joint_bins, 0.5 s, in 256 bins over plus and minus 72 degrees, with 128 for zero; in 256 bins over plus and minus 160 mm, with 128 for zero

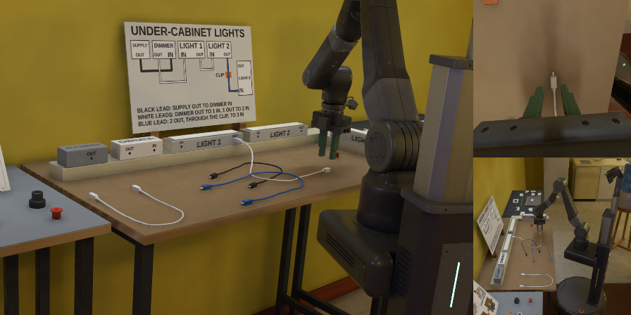R joints -5 36 98 0 46 64, 504 -27 56, 0 0 -100, -86 -51 0, 29. Torso joints 460. Base. Camera -1132 701 487, 93 -26 -25, -24 -97 8

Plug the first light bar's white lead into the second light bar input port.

128 134 130 128 120 131 67 128 128 128 128
